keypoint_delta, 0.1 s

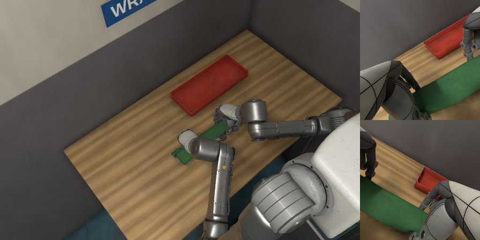R 140 1208 722, -11 99 -9, -61 0 79, 30, tips 13 18 134, 17 79 136, 7 48 67, -12 47 60. L 22 1207 629, 11 99 9, 62 0 -79, 30, tips 13 -17 134, 15 -78 135, 7 -48 68, -11 -47 60. Base. Camera 1269, -2 85 53, 100 3 0

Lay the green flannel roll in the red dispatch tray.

R503478508490499511508499487t503532492i503469491m500500500r500500500 L502479508491499512510499488t503467492i505531490m500500500r500500500 B500500500
